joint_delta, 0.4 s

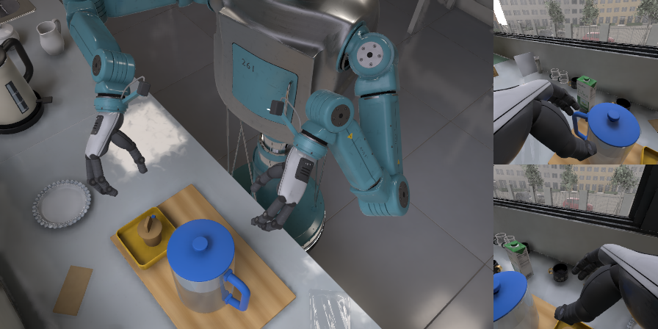R joints 98 34 -84 101 -120 56 -84, 584 -26 1100, 7 61 -79, 99 -12 0, 60, tips 15 9 125, 21 84 125, 4 84 126. L joints 48 35 -13 139 34 -115 91, 480 226 1117, 39 -48 -78, -76 -65 1, 60, tips 15 -9 124, 21 -84 126, 4 -84 125. Torso joints 305. Camera 862 456 1860, -48 -33 -81, -59 81 3

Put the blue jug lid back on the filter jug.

R500500500501499500501499t500500500i500500500m500500499 L504522501509528502518500t500500500i500501500m500499500
